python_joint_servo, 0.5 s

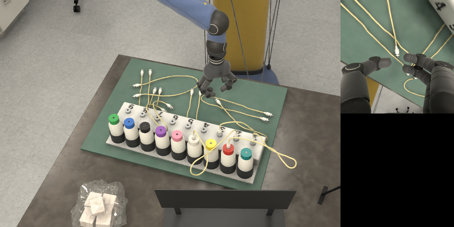R joints 100 27 -113 98 -70 6 -132, 785 -99 76, 1 1 -100, 38 -92 0, 26, tips 0 -25 159, 15 23 160, -15 24 160. Torso joints 782. Base. Camera 2120 -38 1548, -63 -13 -77, -10 99 -8
arm.servo_j([1.743, 0.467, -1.967, 1.707, -1.225, 0.098, -2.306])
arm.gripper.move(0.026)
arm.move_thumb(0.000, -0.025, 0.159)
arm.move_index(0.015, 0.023, 0.160)
arm.move_middle(-0.015, 0.024, 0.160)
torso.move(0.782)
base.move(0.000, 0.000, 0.000)

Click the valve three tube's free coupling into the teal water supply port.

arm.servo_j([1.750, 0.468, -1.961, 1.710, -1.236, 0.109, -2.297])
